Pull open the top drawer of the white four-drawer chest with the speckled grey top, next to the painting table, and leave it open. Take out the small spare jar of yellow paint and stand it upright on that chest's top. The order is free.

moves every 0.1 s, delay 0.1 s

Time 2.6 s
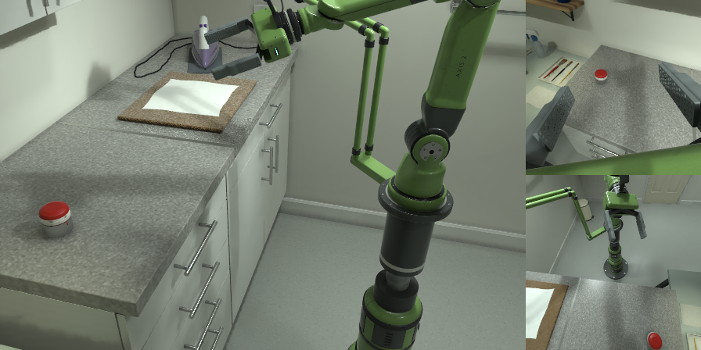C533 R476586484406533491481471594104

hold
R500503499498500499500
R499508497495501498493
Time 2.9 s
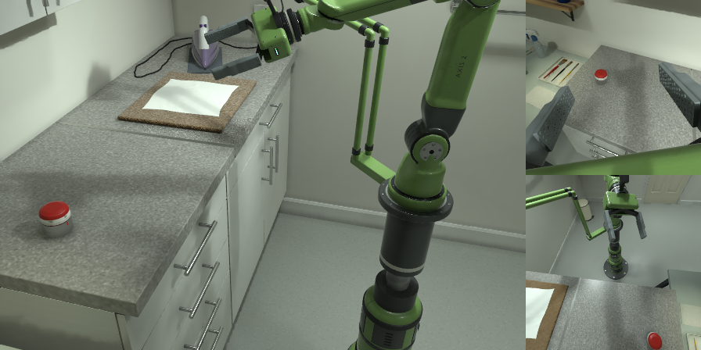C533 R476586484406533491481471594104

R497516495490501496500
R497522492485502494495
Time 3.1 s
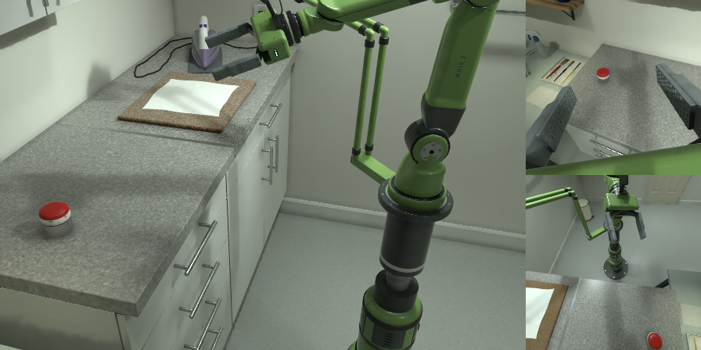C533 R475588483406534490481476595097

R497526492482502493500
R496527490481503492495
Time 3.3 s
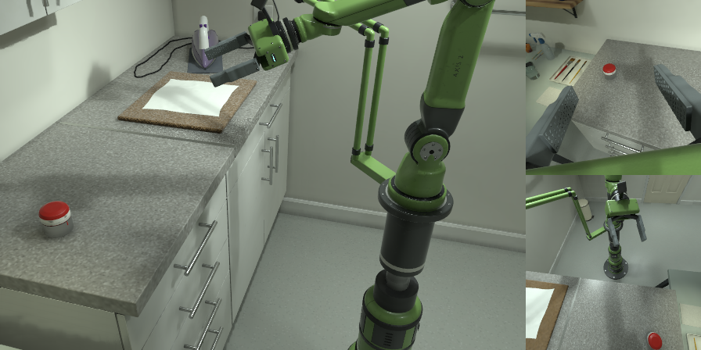C533 R475593482408537487482487597093

R496527491482503493500
R497527490481503493495
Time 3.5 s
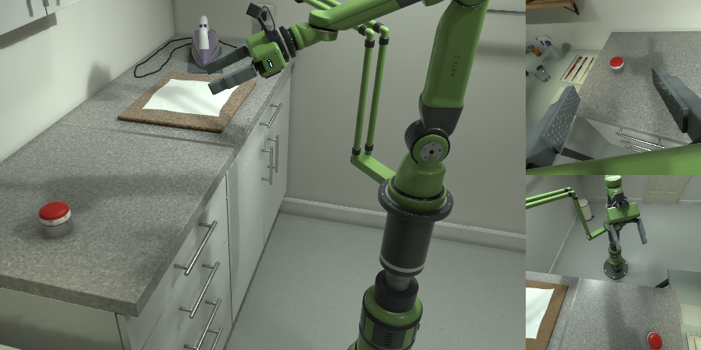C533 R474598480410540484483501599088

R498526491481504493500
R497525491481505493495
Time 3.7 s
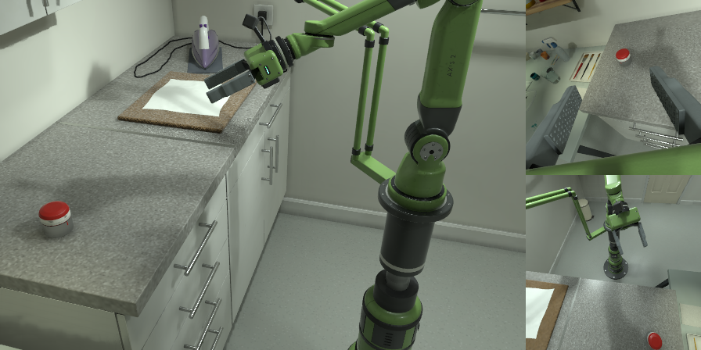C533 R473602478411541482485511598083

R498525490482505493500
R498525491482506493494
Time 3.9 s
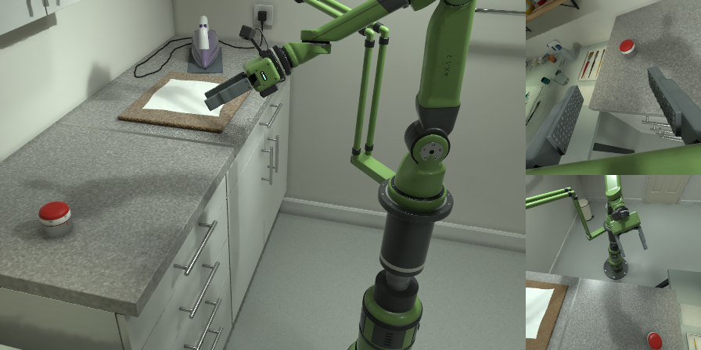C533 R473608476413544478490528595078

R499526491481507493500
R499525492482507493495
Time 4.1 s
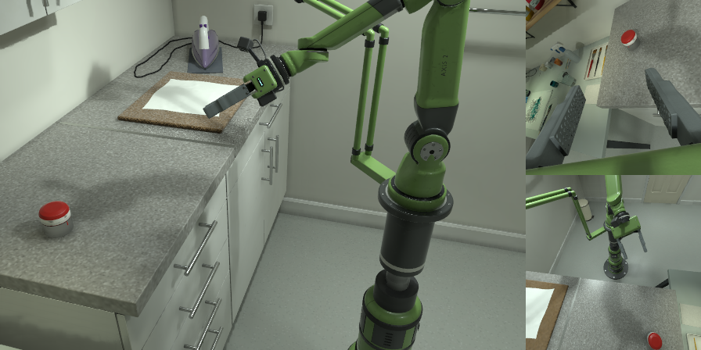C533 R473612475414545477495537593072

R499525492482507493500
R499526492482508493494
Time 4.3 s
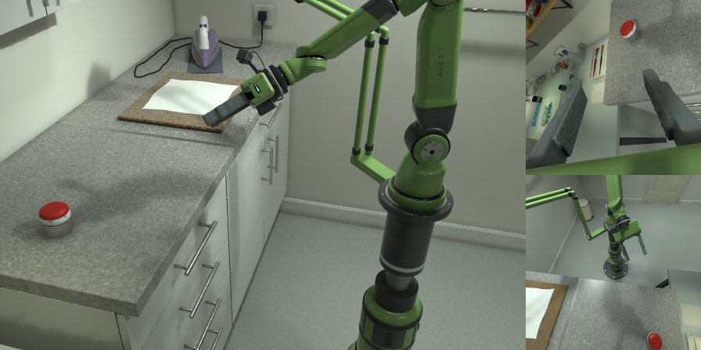C533 R472617473415546475501549587067

R499526492483509493500
R500527492484510493494
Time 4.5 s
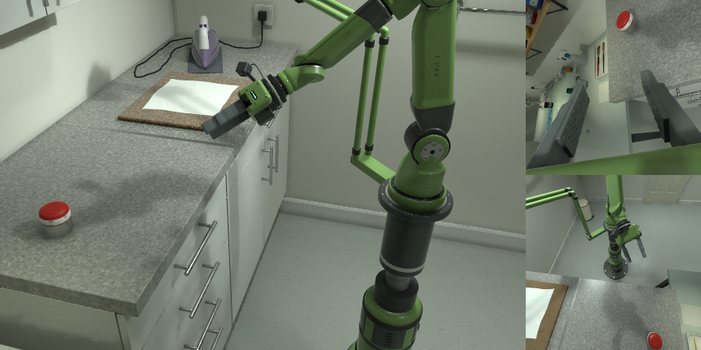C533 R472624471416547474510562578061

R500529492484511493500
R501531492484511493493
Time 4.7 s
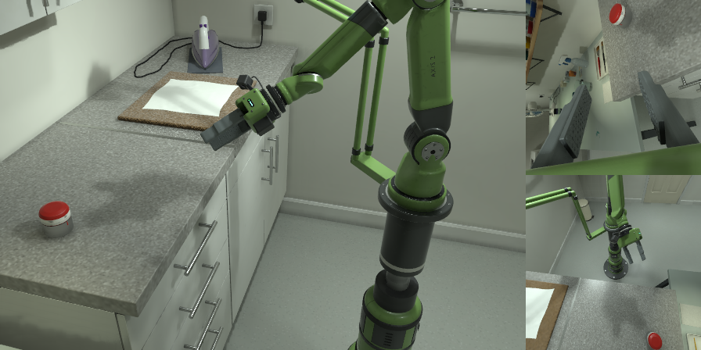C533 R472629469416548475519569570056

R501532493485512492500
R501534494486513492493
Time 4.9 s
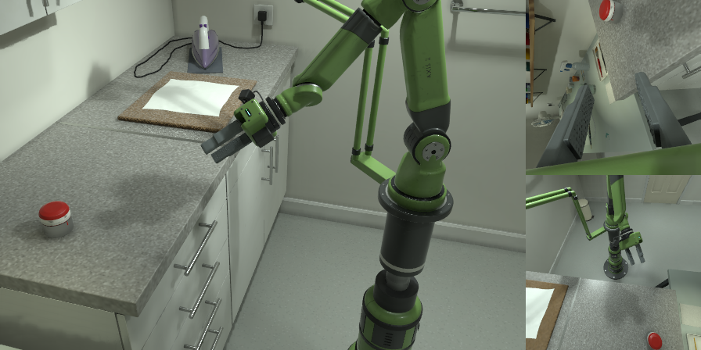C533 R472635468417550476528575560049

R501536494487513492500
R502539495488514491493
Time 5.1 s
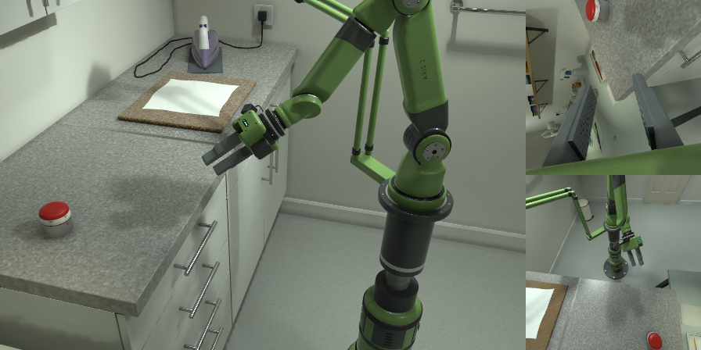C533 R472642467418552479537578550043

R501541495489516491500
R501544496491517491494
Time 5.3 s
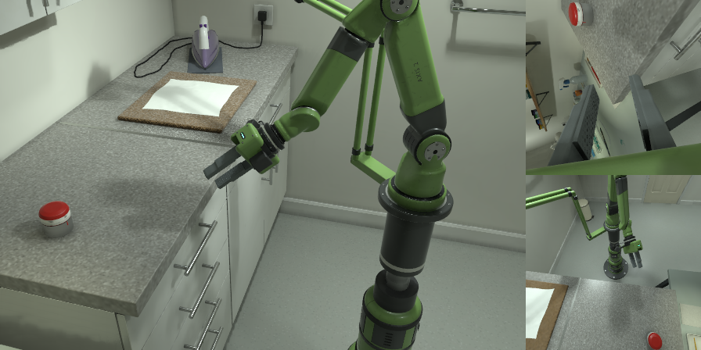C533 R473650466419556482546580539036

R501546497493517492500
R500548499495518492500
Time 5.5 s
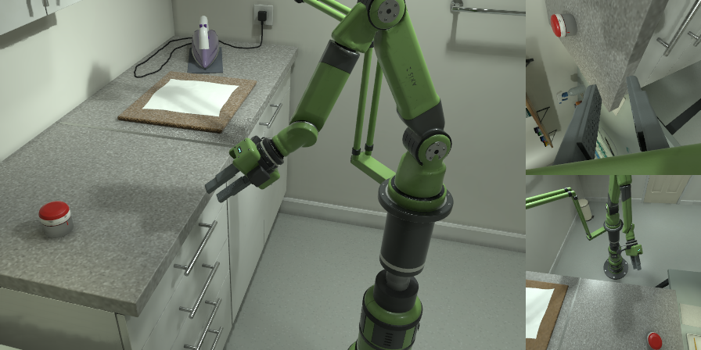C533 R473659465421560488555578528030

R499548500497519493500
R498550501498520494500
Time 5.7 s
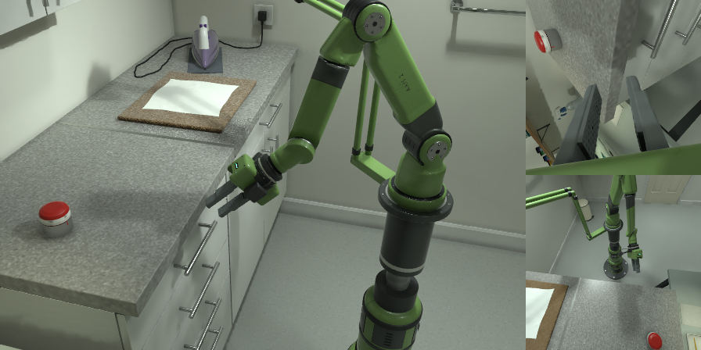C533 R472669465423564496562576518030

R496547503499520496500
R494545505500521498500
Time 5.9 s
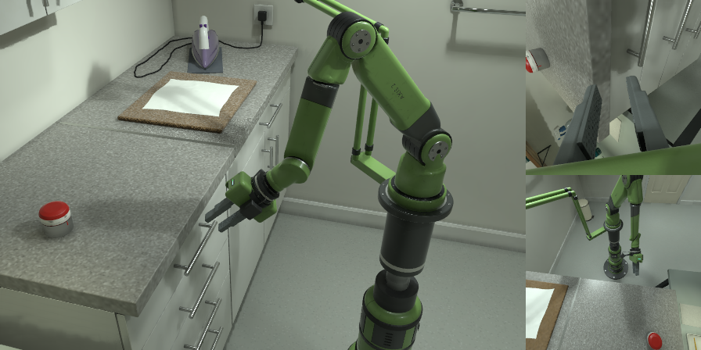C533 R472679465426567506567574509030

R492541506500521499500
R491537507500520500500
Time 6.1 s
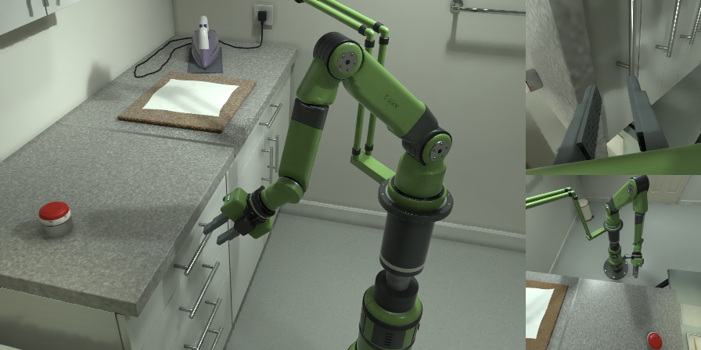C533 R471685465427567514568573502030

R492530507500517501500
R493521505500513502500
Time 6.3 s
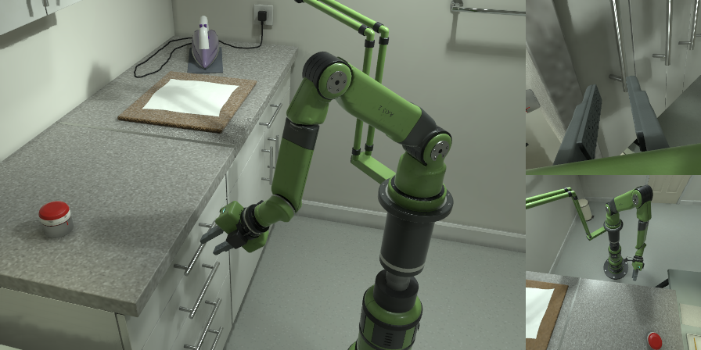C533 R469695467431567526567573490030

R495512503500508502500
R498505502500504501500
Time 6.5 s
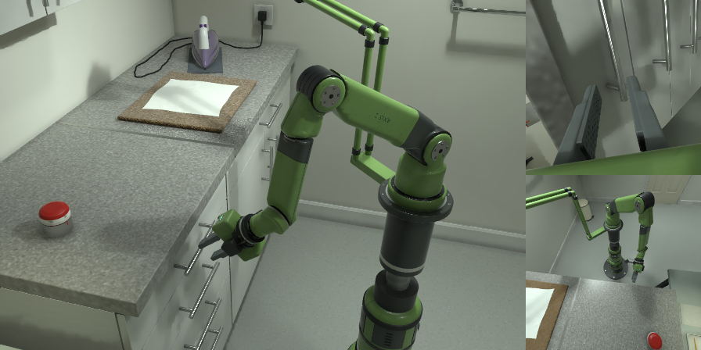C533 R468698468432566531566574485030

R500501501500501500500
hold
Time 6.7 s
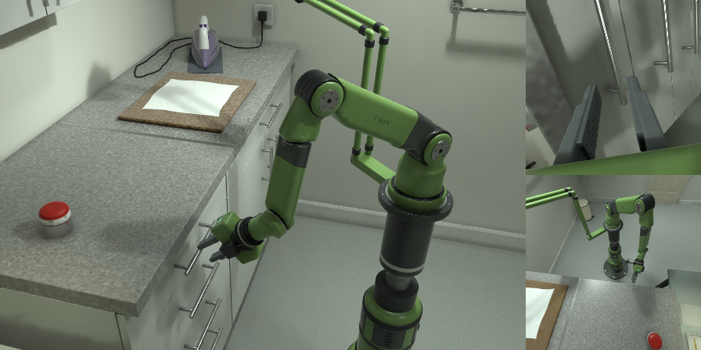C533 R467699468432566533564575483030

hold
R495505501
R490511503
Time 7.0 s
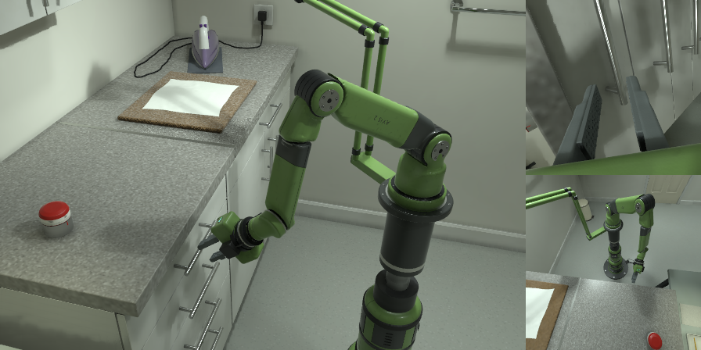C533 R467699468433566533565574483030

R486517505
R484520505
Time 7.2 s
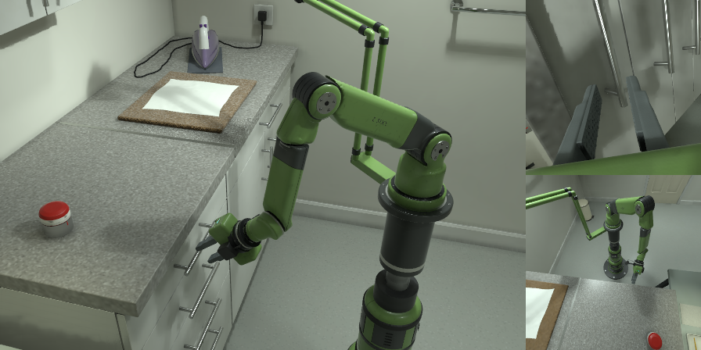C533 R465701469433566533565574483030

R484519505
R485516506
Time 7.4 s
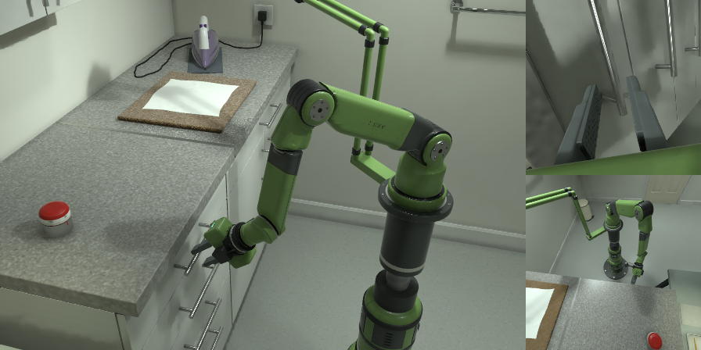C533 R462705470433566533565574483030

R487513506
R489511505500500500500
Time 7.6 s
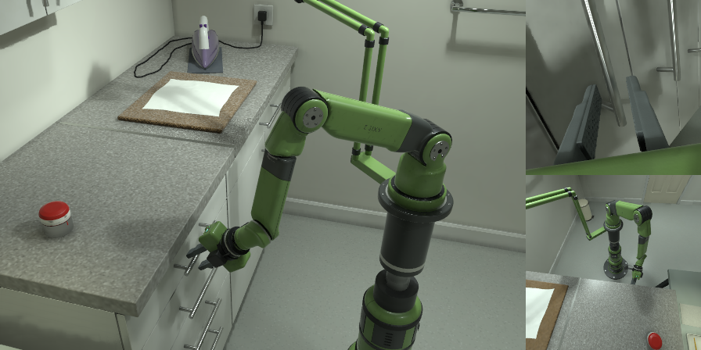C533 R459708471433566533565574483030

R493506504
hold
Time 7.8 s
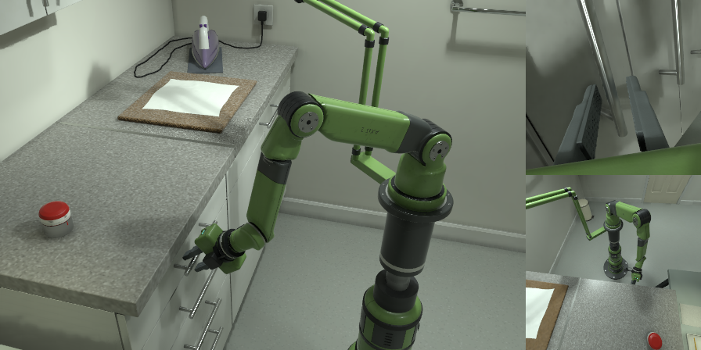C533 R457711472433566533565574483030

hold
R500500499500500500470
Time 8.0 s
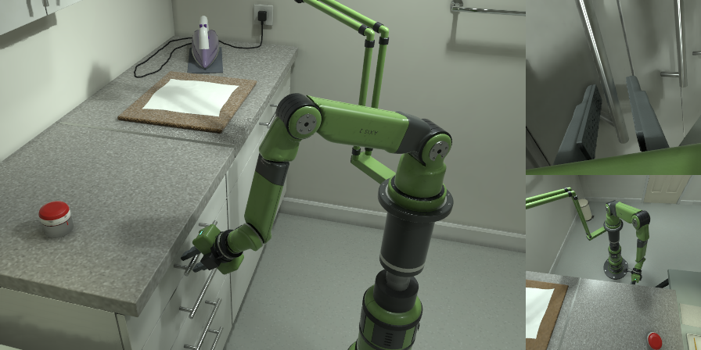C533 R456711473433566533565574483030

hold
hold
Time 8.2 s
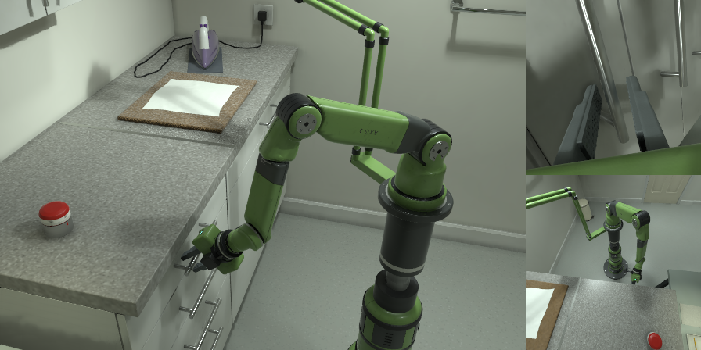C533 R456711473433566533565574483029

hold
hold
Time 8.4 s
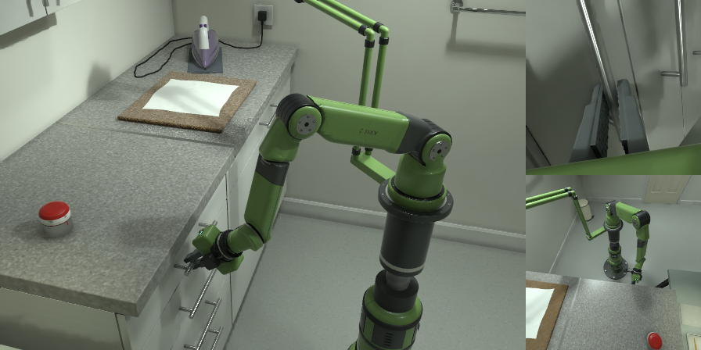C533 R456711473433566533565574483012

hold
hold
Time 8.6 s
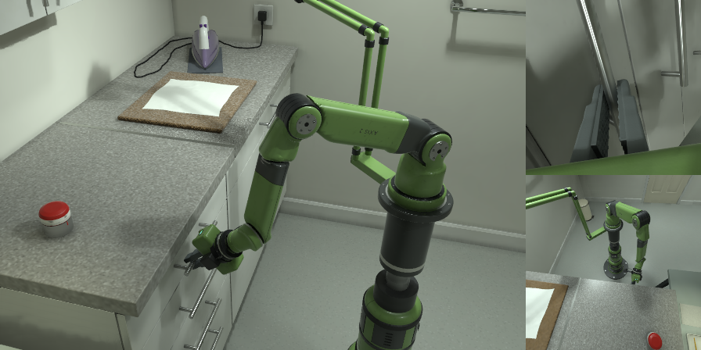C533 R456711473433566533565574483012

hold
R508501498500500498500
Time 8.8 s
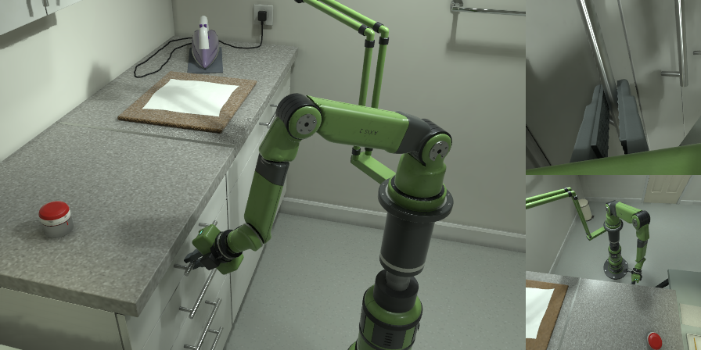C533 R456711473433566533565574483012

R517501496499500497500
R530501492498500494500
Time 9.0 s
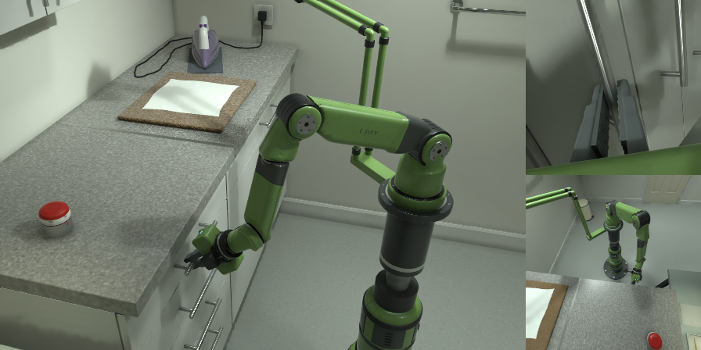C533 R456711472433566533565574483012

R543502488498500492500
R552502486498500491500
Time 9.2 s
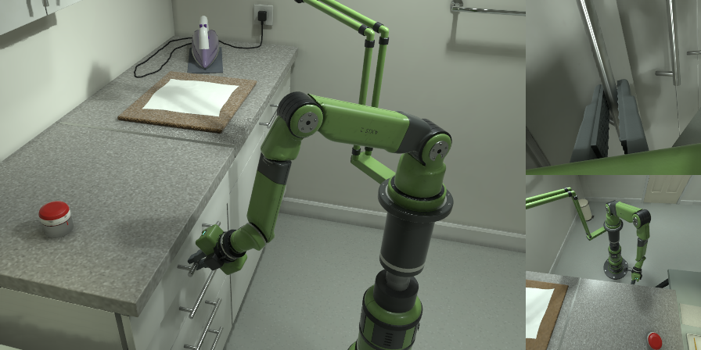C533 R458711472434567533566573483012

R553502485498500491500
R555502485497500490500
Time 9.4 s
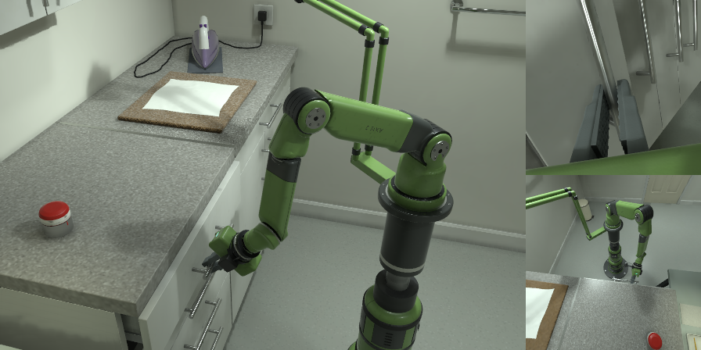C533 R470712469438572532570568481012

R554502485497500490500
R554502485498500491500
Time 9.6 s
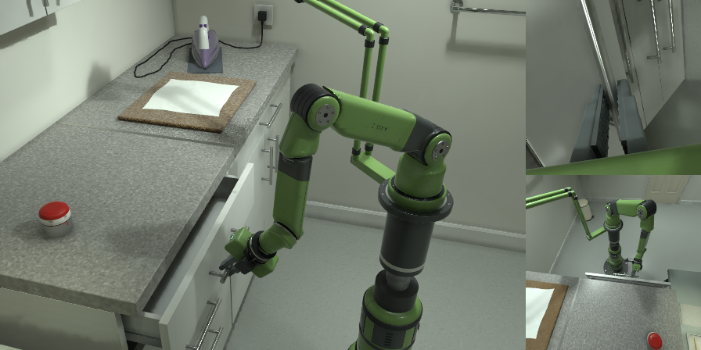C533 R480712466443576531575564480012

R554502485498500491500
R554502485498500492500
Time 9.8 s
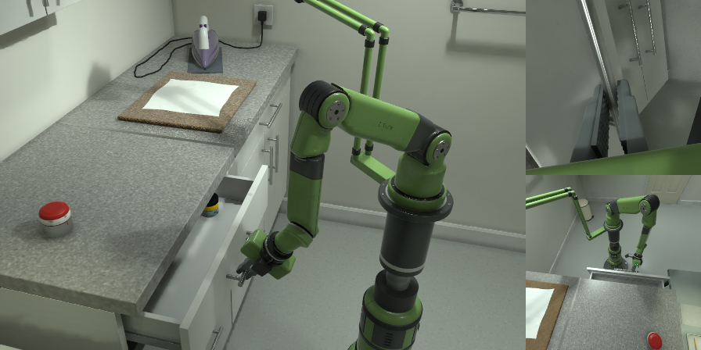C533 R491712463448580529578559479012

R554502485498500492500
R554501485498500492500
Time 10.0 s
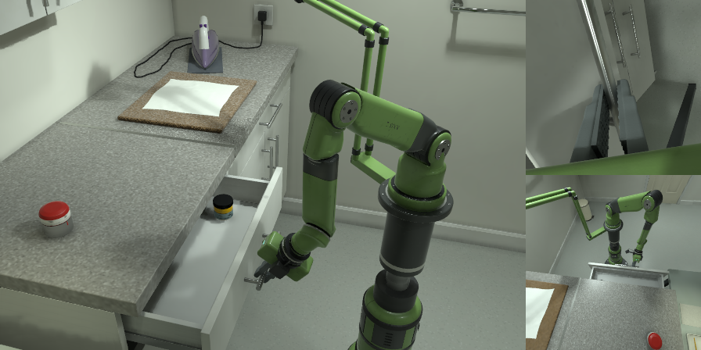C533 R501712461452583528581555479012

R554501485498500492500
R553501485498500493500
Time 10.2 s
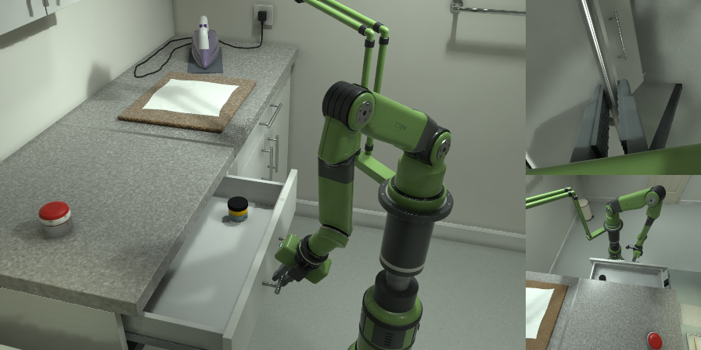C533 R512712458456585527583550478012

R552501485498500494500
R548501486498500495500
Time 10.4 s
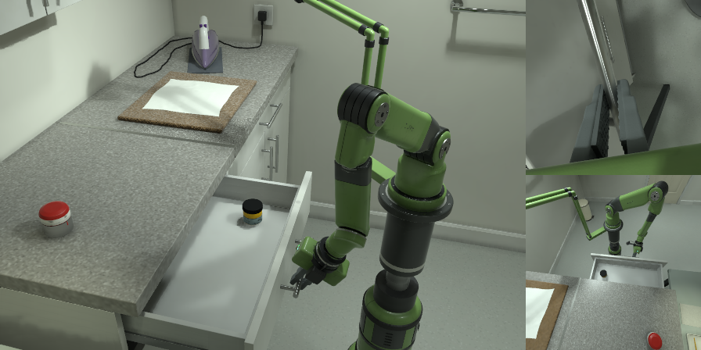C533 R522713455459587527586547477012

R543501488499500495500
R533501491
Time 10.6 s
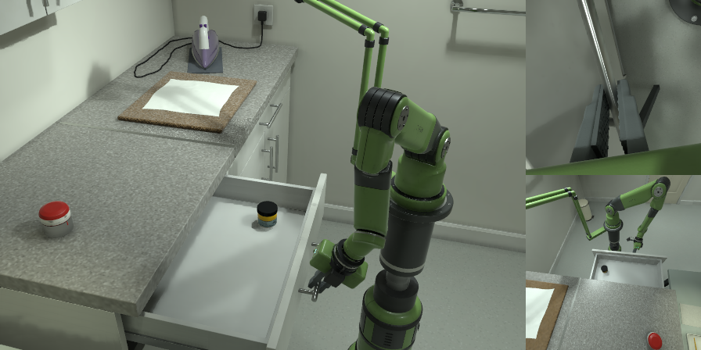C533 R532713452462589526587544477012

R523501493499500498500
R512501496
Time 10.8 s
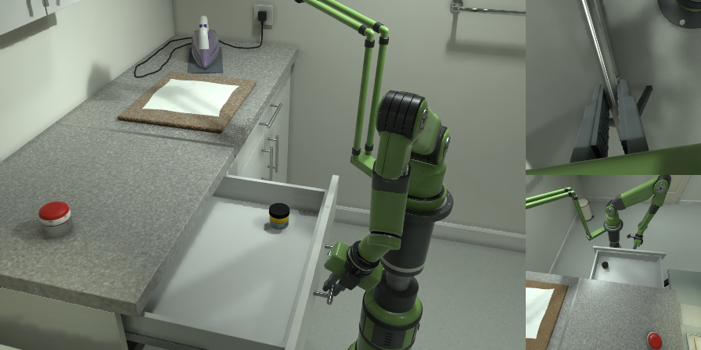C533 R539713451464590525588542477012

hold
hold
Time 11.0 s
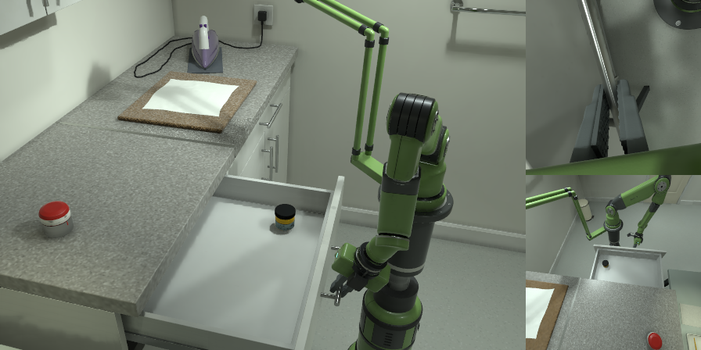C533 R542713450464590525588541477012

hold
R500501500500500499518
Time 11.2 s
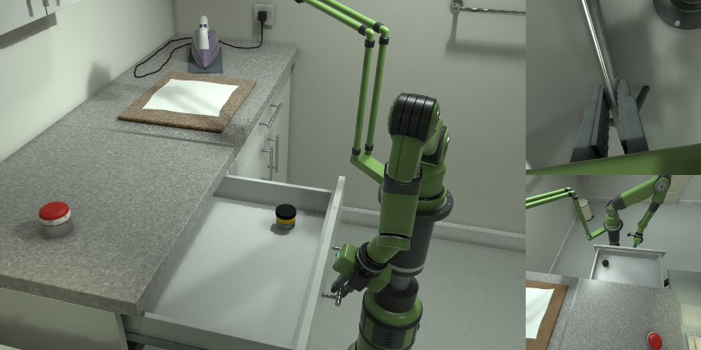C533 R542713450464590525588541477012

hold
hold
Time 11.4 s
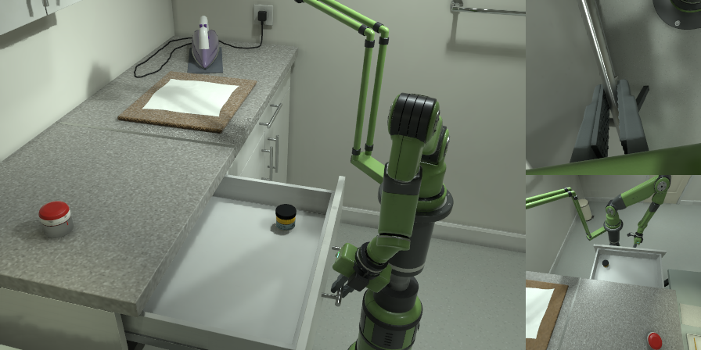C533 R542713450464590525588541477012

hold
hold
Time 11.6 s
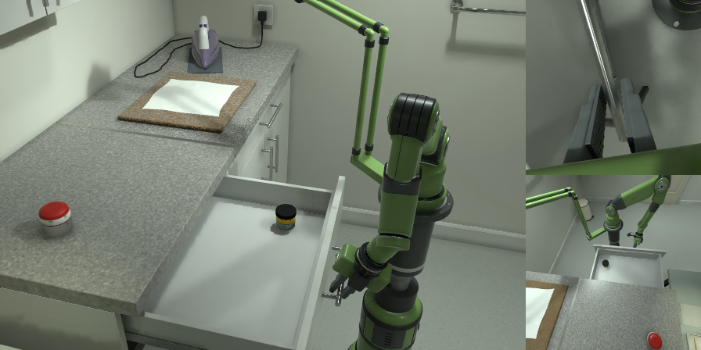C533 R543713450465590525588541477025

hold
R500497498498499499500
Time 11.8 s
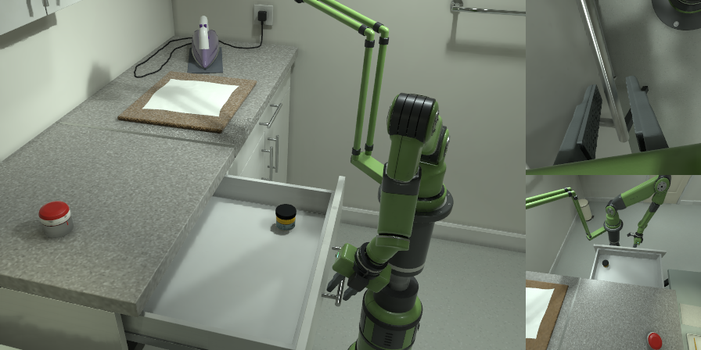C533 R542713450465590525588541477030

R501492496497498496500
R503487495494498493500
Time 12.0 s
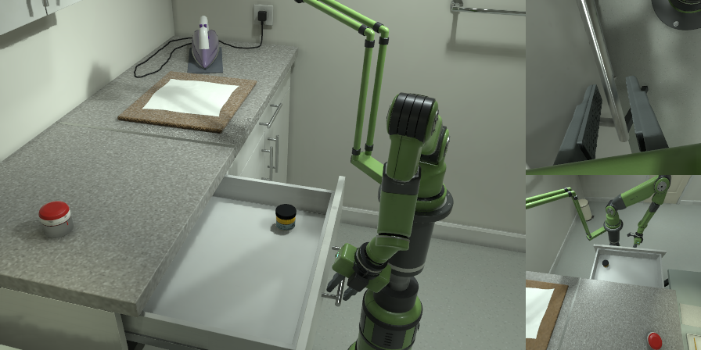C533 R542713449465591524589540477030

R505485495492498489500
R506483495490500486500
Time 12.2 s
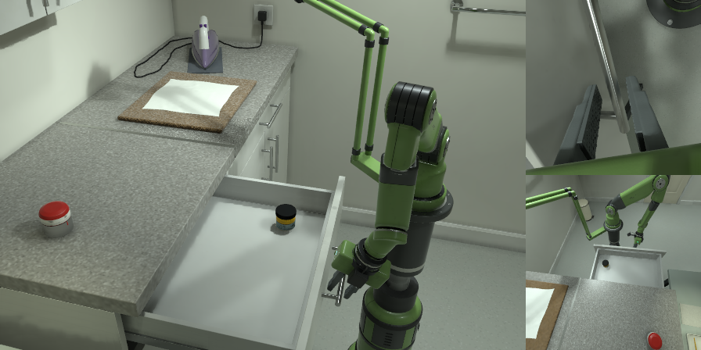C533 R543710448469593521591535477030

R505481494488502485500
R505479493487503485503
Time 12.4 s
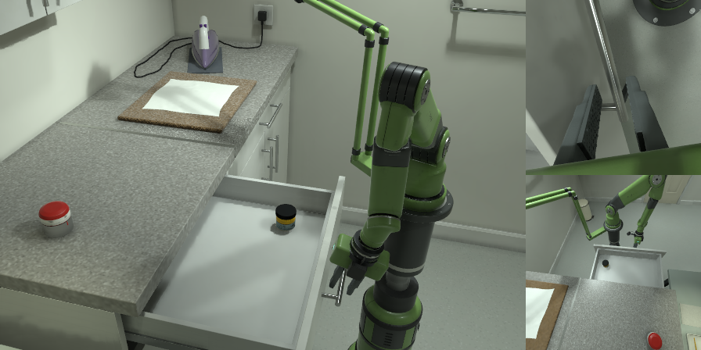C533 R544707447478597514594525475030

R504476493486502485500
R502469493486500487505
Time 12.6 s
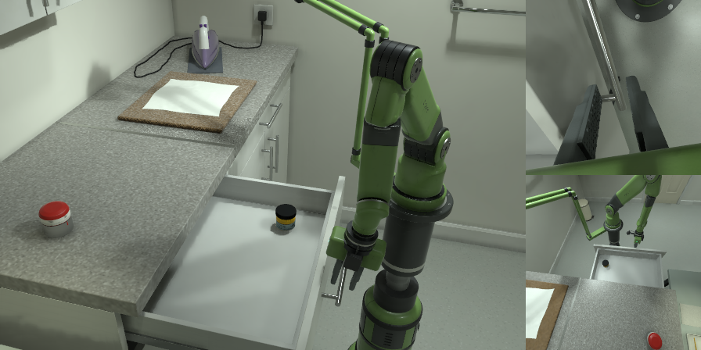C533 R545703446488599506595513472030

R498459495486497491500
R492456502489499496506
